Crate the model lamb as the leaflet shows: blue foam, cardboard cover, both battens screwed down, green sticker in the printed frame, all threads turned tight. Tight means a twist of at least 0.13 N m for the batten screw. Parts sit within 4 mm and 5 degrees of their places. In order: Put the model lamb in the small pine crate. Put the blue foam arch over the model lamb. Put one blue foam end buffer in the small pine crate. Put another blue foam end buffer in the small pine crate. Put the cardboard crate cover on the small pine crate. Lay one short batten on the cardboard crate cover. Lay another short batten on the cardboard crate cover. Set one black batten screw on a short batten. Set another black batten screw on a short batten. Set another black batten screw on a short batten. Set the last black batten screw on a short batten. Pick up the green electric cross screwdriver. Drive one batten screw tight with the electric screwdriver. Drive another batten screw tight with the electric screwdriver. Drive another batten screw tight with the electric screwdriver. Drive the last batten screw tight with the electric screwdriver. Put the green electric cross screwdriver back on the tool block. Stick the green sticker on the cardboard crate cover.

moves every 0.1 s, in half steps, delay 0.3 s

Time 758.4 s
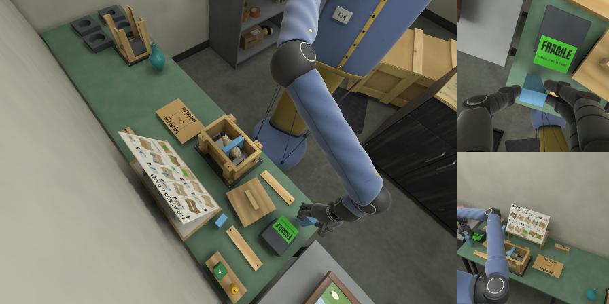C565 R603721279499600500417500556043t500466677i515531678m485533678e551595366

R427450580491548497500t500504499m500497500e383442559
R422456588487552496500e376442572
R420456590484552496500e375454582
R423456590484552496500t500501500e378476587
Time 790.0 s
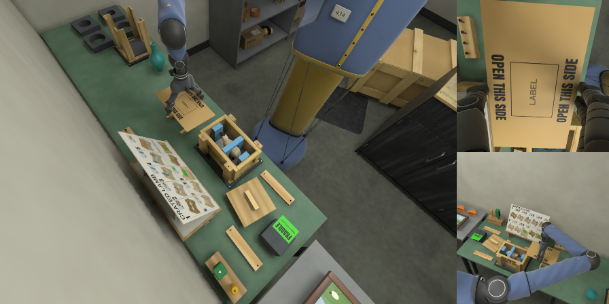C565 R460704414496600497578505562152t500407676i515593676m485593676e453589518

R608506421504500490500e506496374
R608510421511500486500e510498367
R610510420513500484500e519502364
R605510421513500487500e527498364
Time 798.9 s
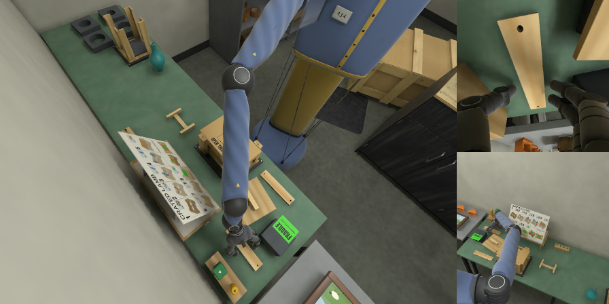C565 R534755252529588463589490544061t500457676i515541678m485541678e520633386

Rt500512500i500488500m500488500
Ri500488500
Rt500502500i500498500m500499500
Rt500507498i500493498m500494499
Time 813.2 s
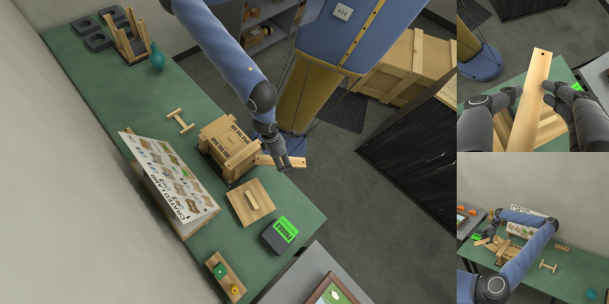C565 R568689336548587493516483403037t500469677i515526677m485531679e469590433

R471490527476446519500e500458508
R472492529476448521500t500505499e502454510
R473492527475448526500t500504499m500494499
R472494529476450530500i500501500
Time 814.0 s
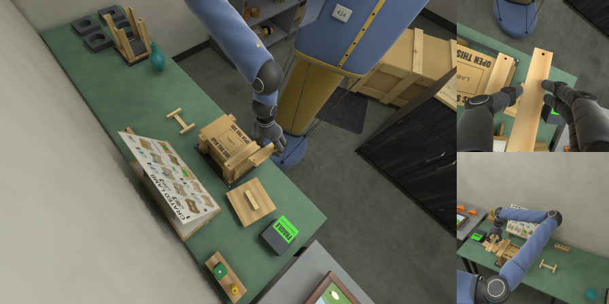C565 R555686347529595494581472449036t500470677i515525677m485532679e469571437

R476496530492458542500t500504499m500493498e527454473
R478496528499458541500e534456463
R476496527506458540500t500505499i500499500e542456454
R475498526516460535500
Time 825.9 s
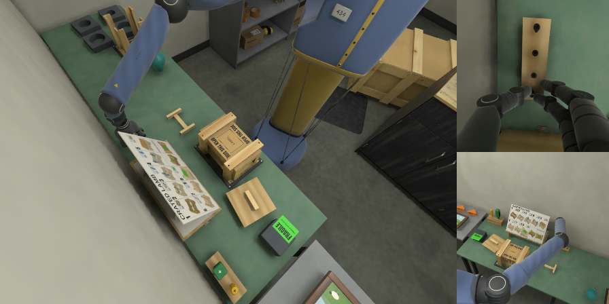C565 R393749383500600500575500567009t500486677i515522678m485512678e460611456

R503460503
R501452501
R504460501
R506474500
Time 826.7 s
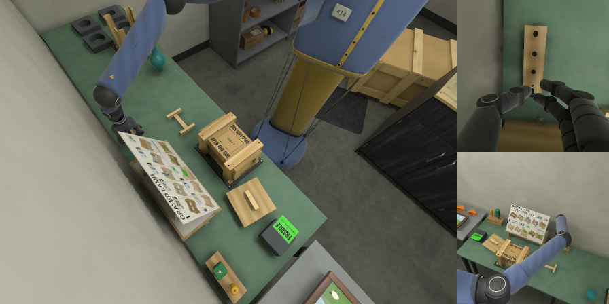C565 R393740382499600500575500567009t500486677i515522678m485512678e458605459

R503450503
R503422503500502500500
R504404501e500454503
R506390500e499446501
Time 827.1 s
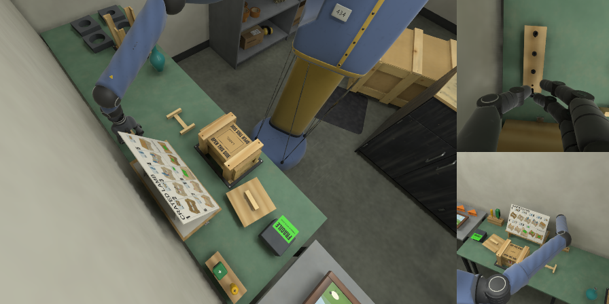C565 R393739382500600500575500567009t500486677i515522678m485512678e458604460

R507384499e499444501
R514382497501498499500e501448501
R524382493
R542388488501496499500
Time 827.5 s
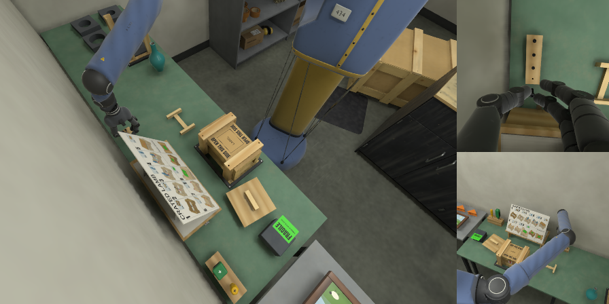C565 R393723383499600500575501566009t500486677i515522678m485512678e456593465

R558392481500496500500
R579408474499494504500
R596424468496492507500e500464525
R610446462493490510500e500472528
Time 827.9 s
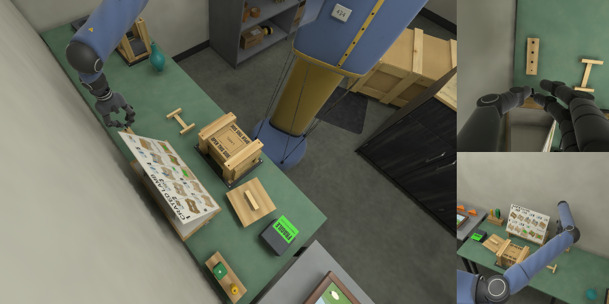C565 R397696381499600499574501567009t500486677i515522678m485512678e456580471

R620462458490490513500
R624480456489490514500
R625490455489488511500
R628498455492488506500e503498483
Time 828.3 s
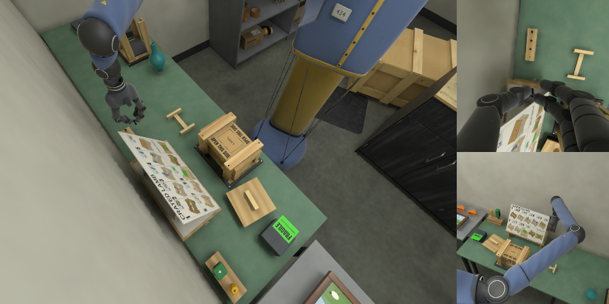C565 R416680374493600496570508571009t500486677i515522678m485512678e455571480

R630498454494490503500e505494466
R630496454497490500500e508494455
R627498454501488496500e509496448
R625496455506488491500e515494431
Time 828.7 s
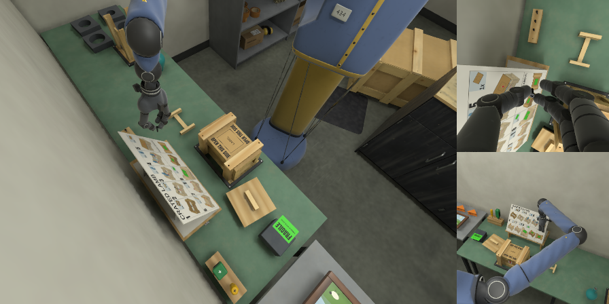C565 R438677366485598488564519575009t500486677i515522678m485512678e455570481

R624496454508490489500e522486418
R625496452513490487500e536464401
R623498452515488487500e543466394
R620502452515488487500e542486398
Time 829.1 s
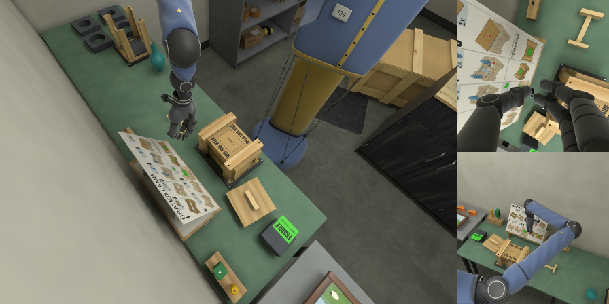C565 R469677355487598487557519580009t500486677i515522678m485512678e458567469

R614518458513490490500e537508405
R597538467508492494500e530522421
R578558472504494496500e525538432
R552572484e515550450
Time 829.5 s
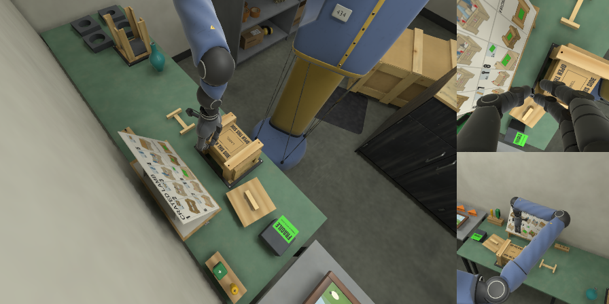C565 R492678347495600495552507585009t500486677i515522678m485512678e467561448

R531576491499498499500e508548466
R514564497
R508544500
R504522501
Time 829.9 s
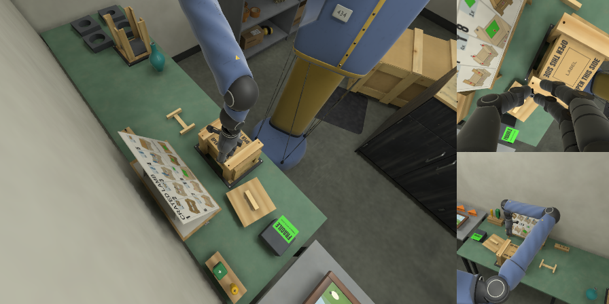C565 R512690339499600501547500588009t500486677i515522678m485512678e472567433

hold
hold
hold
R504508501
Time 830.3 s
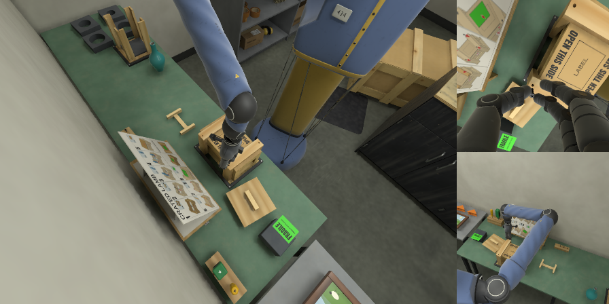C565 R513701339499600500547500588009t500486677i515522678m485512678e473573430

R504520501
R504520501
R503510500
hold
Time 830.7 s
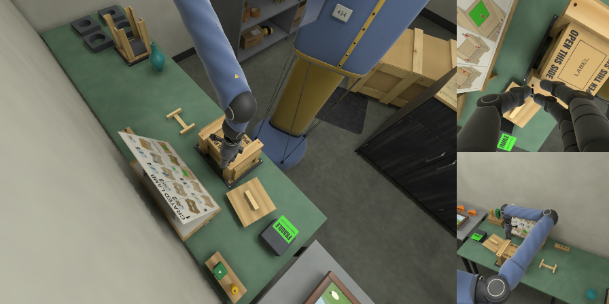C565 R514702339499600500547500588009t500486677i515522678m485512678e473573430

R504498501
hold
hold
R501502501
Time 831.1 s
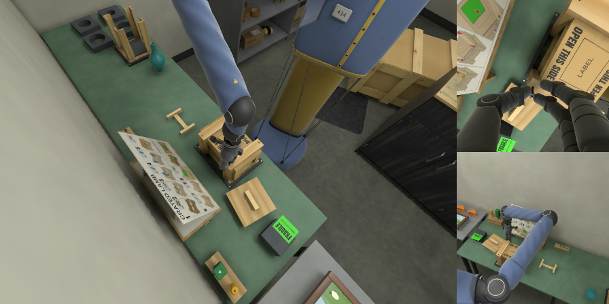C565 R514705339499600500547500588009t500486677i515522678m485512678e473575429

R500504503
R500504503
R503502503
R504500501
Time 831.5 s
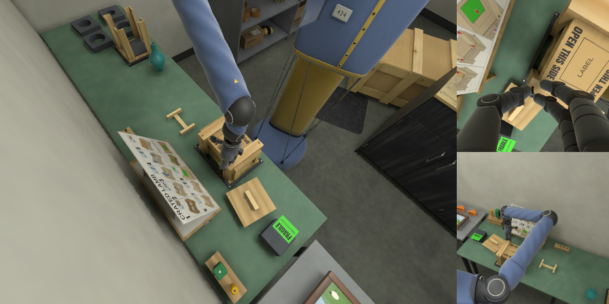C565 R514705339499600500547500588009t500486677i515522678m485512678e473575429

R506500500
R506502500
R503502500
R501500501
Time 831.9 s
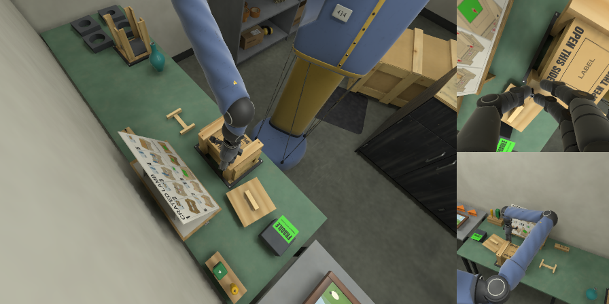C565 R513707339500600500547500588009t500486677i515522678m485512678e472576429

hold
hold
hold
R503502500
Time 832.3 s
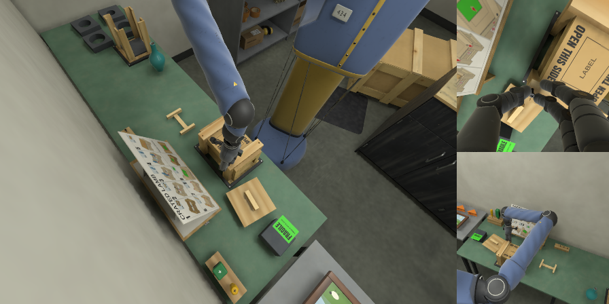C565 R514708339499600500547500588009t500486677i515522678m485512678e473577429

R503506500
R501508501
R501506501
hold
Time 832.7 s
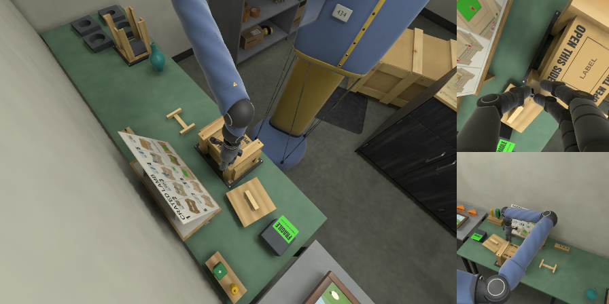C565 R514708339500600500547500588009t500486677i515522678m485512678e473577429

R504498501
hold
hold
Rt500492500m500508500
Rt500490499m500507499
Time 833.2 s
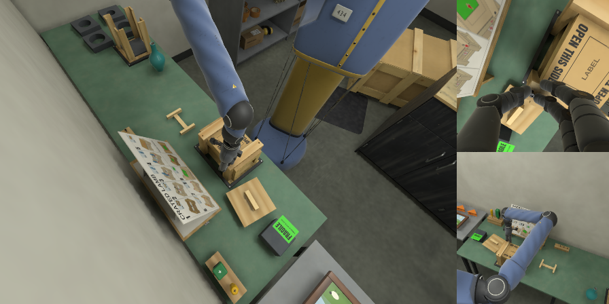C565 R513710339499600500547500588009t500486677i515522678m485512678e473578429

Rt500491499m500507499
Rt500497500m500504500
Rt500502501m500501501
hold
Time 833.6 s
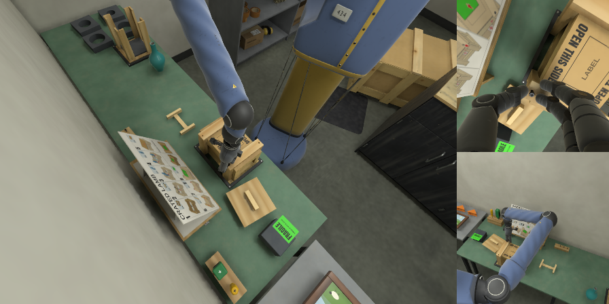C565 R514710339499600500547500588019t500478676i515522678m485517677e473578429

Rt500503500
Rm500499500
hold
hold
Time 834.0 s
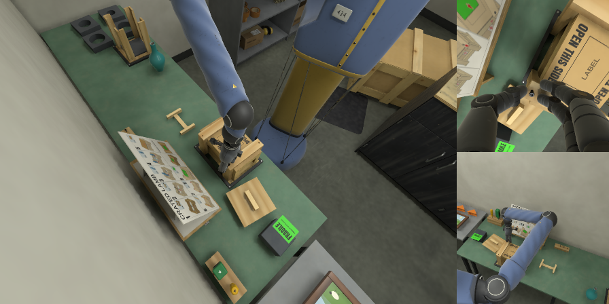C565 R514710339499600500547500588019t500479677i515522678m485519678e473578429

R503474500t500497500i500499500m500503500
R501446501
R497416503500504500500e499454516
R490400507501510501500m500501500
R472390514499522501500
R449394523494536503500e479454561
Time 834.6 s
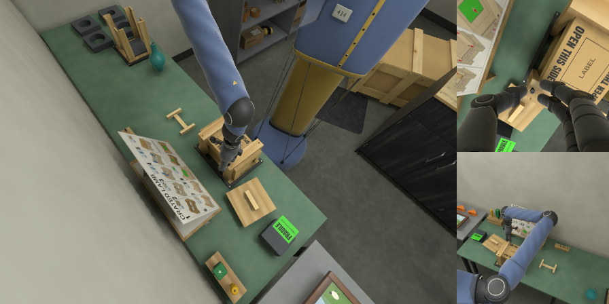C565 R513707339499600500547501588020t500478677i515522678m485520678e472575430

R428414533485552507500e468456589
R418440540473560510500e460476609
R413464543463564514500
R413480543455564517500
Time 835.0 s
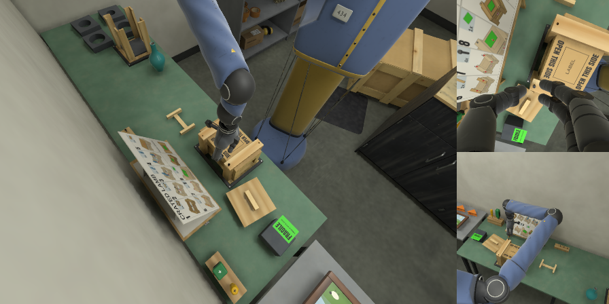C565 R507683342498600497561503580022t500477677i515521678m485522678e469564440

R414492542449562517500
R414498542449560515500e466546621
R414500542452558509500e474546609
R414500539456558505500e480548598
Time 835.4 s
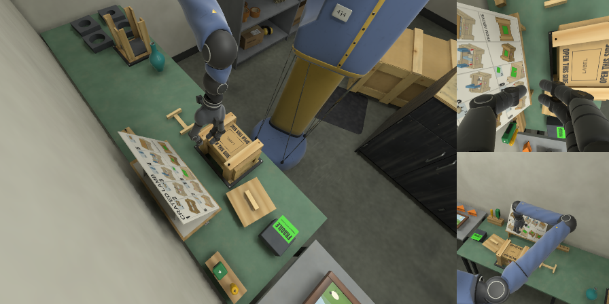C565 R490675349486597480586522547022t500477677i515521678m485522678e460563465

R413500540463558495500e487540585
R411500539470556488500e491536572
R410498538474554483500e493530564
R410498538477554480500e496524555
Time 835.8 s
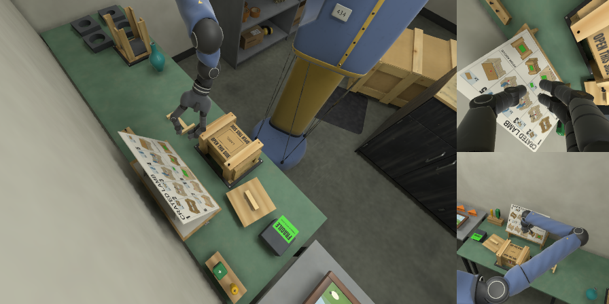C565 R467674358462582457593536488022t500477677i515521678m485522678e454571488

R410496538480554478500e499516547
R408496539484556473500e499516533
R408494536493556465500e500502511
R407496535501558456500
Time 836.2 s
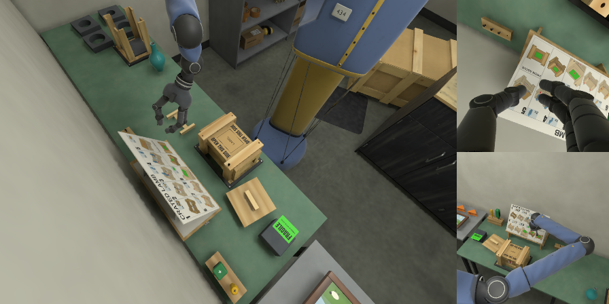C565 R449674365456579458584521450022t500477677i515521678m485522678e453577501

R407498535508560452500e501486459
R407504535512562450500e502482435
R413512532514560455500e503484414
R417522530515556459500e506494402
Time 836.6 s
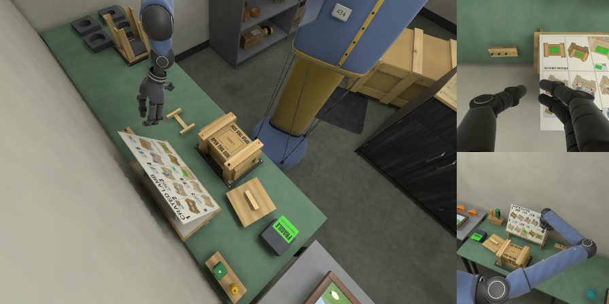C565 R426675374462588471554496416022t500477677i515521678m485522678e453577504

R422536530515554467500
R425554530513552476500
R437574527508546486500
R449586523506536494500
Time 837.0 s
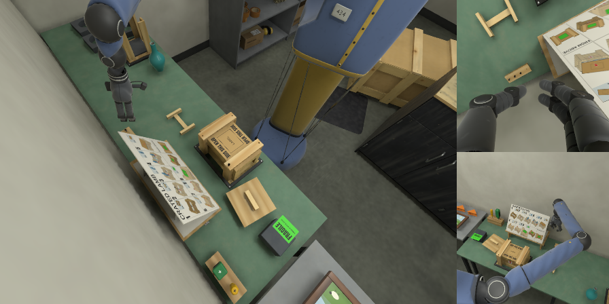C565 R407679381488599491511493401022t500477677i515521678m485522678e454574490

R466590517503526500500
R482590510500516503500e504554465
R492590509500508503500
R499590504500504503500
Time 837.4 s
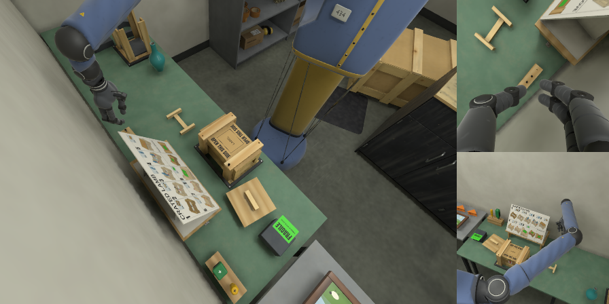C565 R393694387501600500477500403022t500477677i515521678m485522678e455583474

R503592500
R503590500
R504588501
R504586501e514558469
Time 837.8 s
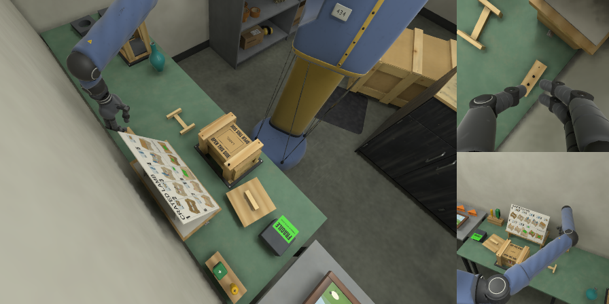C565 R389714388501600501468501405022t500477677i515521678m485522678e455593469

R506574500e515552467
R504554501e515546473
R504530501e513534476
R506514503499500501500e508522483
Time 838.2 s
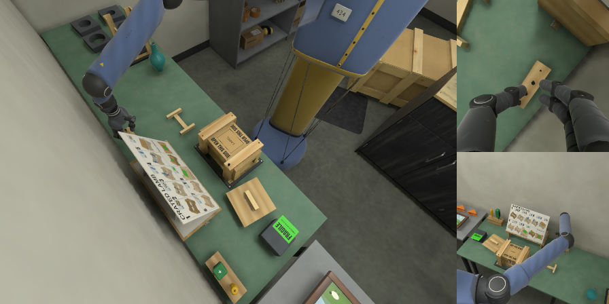C565 R389734388501600501468501405022t500477677i515521678m485522678e457605464

R504498501
hold
hold
hold
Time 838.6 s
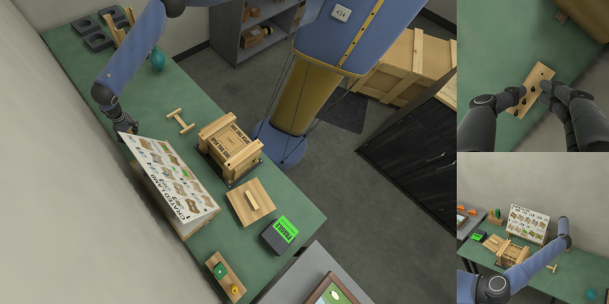C565 R389743388500600500468501405022t500477677i515521678m485522678e458609462

R503510500
R503524500
R504528501
R504522504
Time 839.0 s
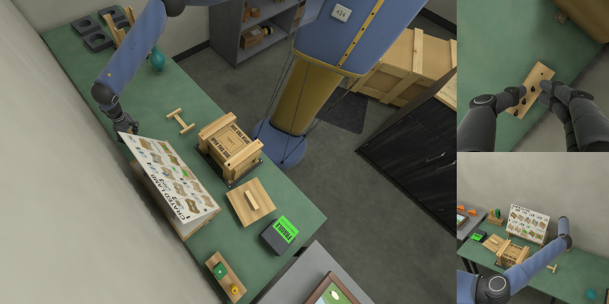C565 R389743388500600500468500405022t500477677i515521678m485522678e458609462

R504510504
R504500501
hold
hold
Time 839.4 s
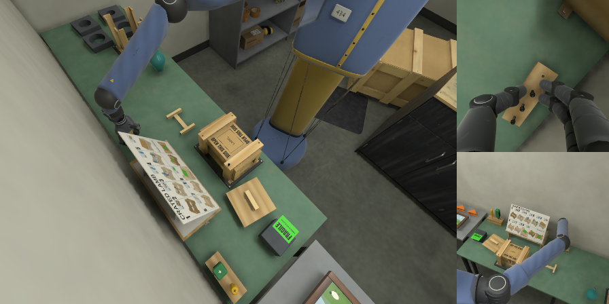C565 R389749388500600500468500405022t500477677i515521678m485522678e459613460

Rt500509500i500501500m500491500
hold
hold
Rt500503500
hold
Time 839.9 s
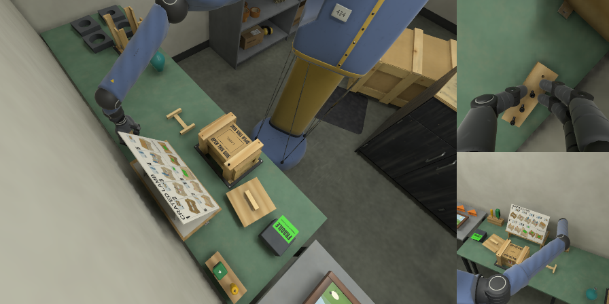C565 R389749388500600500468500405016t500481677i515522678m485518678e459614460

Rt500501500
Rt500502500m500498500
Rm500497499
Rt500503499m500496499
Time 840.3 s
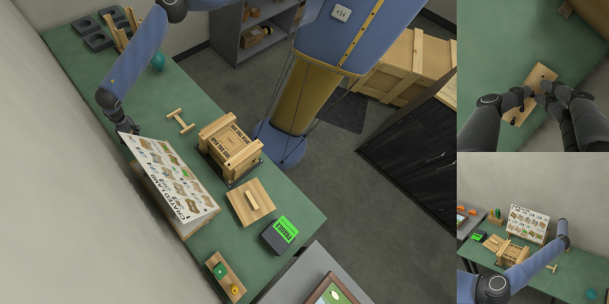C565 R389749388500600500468500405010t500485677i515522678m485513678e459614460

hold
Rt500502498m500496498
hold
R504492501t500501498
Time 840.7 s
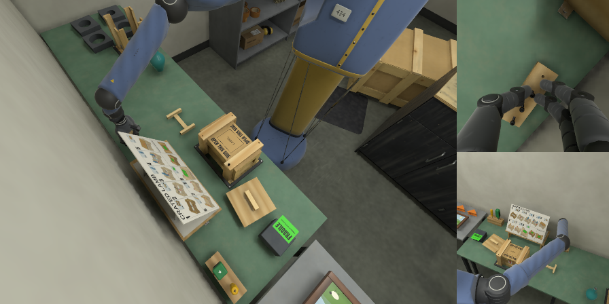C565 R389749388500600500468500405009t500486677i515522678m485513678e459614460

R504478501t500500499
R503462503
R503454503
R504458504
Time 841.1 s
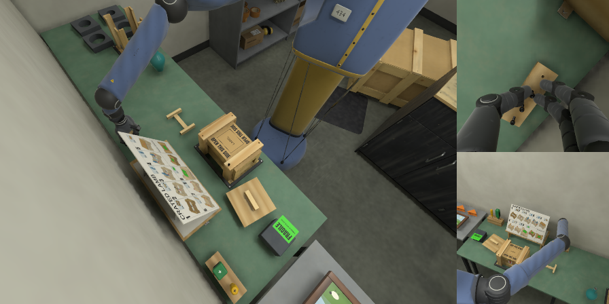C565 R389749387500600500468500405008t500486676i515522678m485512678e459614460

R504474501
R503488500
hold
R504496501
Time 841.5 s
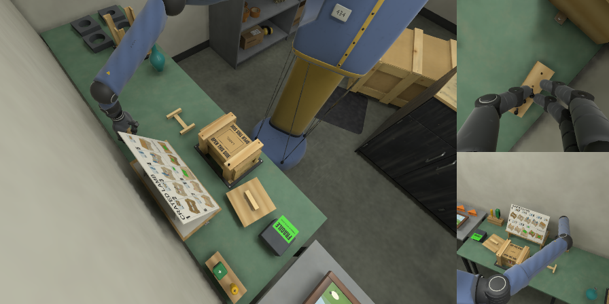C565 R389741388500600500468500405009t500485676i515522678m485511677e458609463

R504492501
R504470501
R506446503500498500500
R509418503500496500500e497462509
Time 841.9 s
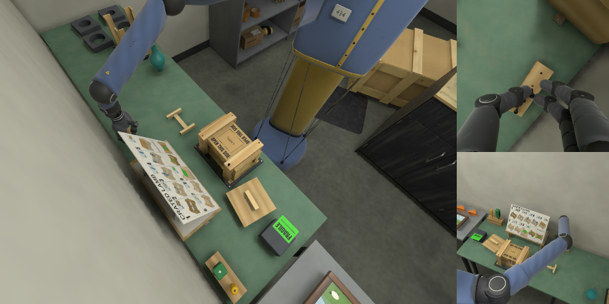C565 R389741387500600500468500405009t500485676i515522678m485511677e458608463

R516400501500494500500e494450514
R531386497500486500500e490440521
R548386497500478500500e495442531
R569394492499466501500e493442544
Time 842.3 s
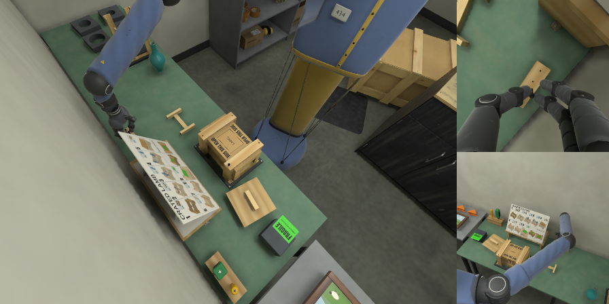C565 R390731388500600500470500405009t500485676i515522678m485511677e456602467

R588408491499456504500
R602430491497448509500
R607450491494444511500
R610470491494444511500e498484551
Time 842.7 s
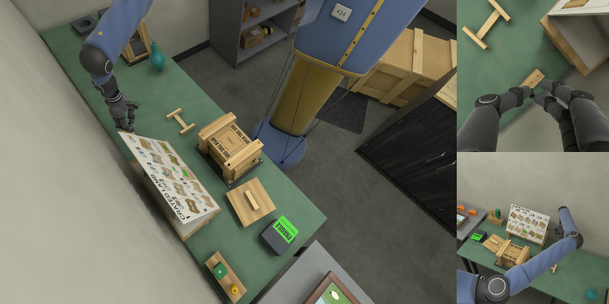C565 R401706386498600498490498401009t500485676i515522678m485511677e454588479

R610482488496444513500e499490538
R612490486496444513500e500492528
R612494486497444511500
R610494488500444508500
